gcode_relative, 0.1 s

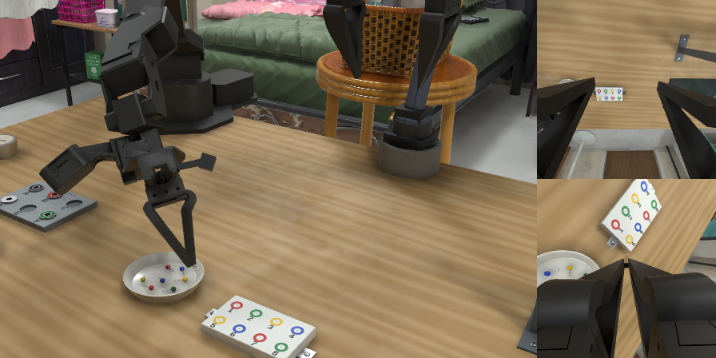R 501 -8 67, 18 53 -83, 56 64 53, 4. L 336 122 250, -1 3 -100, -5 100 3, 66. Camera 876 400 408, -71 -56 -42, -62 78 0

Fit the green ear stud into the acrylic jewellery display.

T1 G91 G1 X1.3 Y7.6 Z1.0 A0.1 B-4.0 C6.3 S0.0
